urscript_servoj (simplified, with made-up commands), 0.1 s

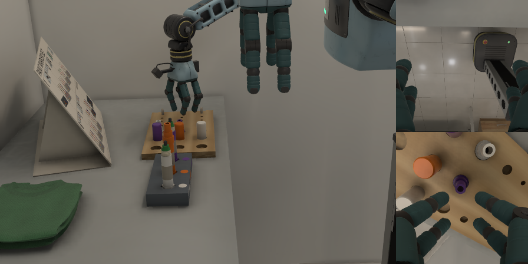R joints 72 69 -95 100 -100 70 -94, 441 -353 87, 0 1 -100, 59 -81 -1, 29, tips 19 -22 131, 19 23 131, -19 22 131, -19 -23 131. L joints 114 97 -83 132 -70 115 -51, 293 360 377, 0 0 -100, 0 -100 0, 112, tips 19 66 131, 19 -66 131, -19 -66 131, -19 66 131. Torso joints 791. Base. Camera 362 1048 560, 3 -93 -37, -100 -2 -4
right: servoj([1.2501, 1.2096, -1.6504, 1.7376, -1.7478, 1.2172, -1.6348])
right: rq_move(190)
right: set_thumb([0.019, -0.022, 0.131])
right: set_index([0.019, 0.023, 0.131])
right: set_middle([-0.019, 0.022, 0.131])
right: set_ring([-0.019, -0.023, 0.131])
left: servoj([1.9969, 1.6918, -1.4400, 2.3025, -1.2167, 2.0089, -0.8839])
left: rq_move(0)
left: set_thumb([0.019, 0.066, 0.131])
left: set_index([0.019, -0.066, 0.131])
left: set_middle([-0.019, -0.066, 0.131])
left: set_ring([-0.019, 0.066, 0.131])
set_torso([0.791])
set_base([0.000, 0.000, 0.0000])

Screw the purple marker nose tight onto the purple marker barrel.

right: servoj([1.2486, 1.2117, -1.6510, 1.7383, -1.7517, 1.2137, -1.6430])
right: set_index([0.019, 0.022, 0.131])
set_base([0.000, 0.000, 0.0001])
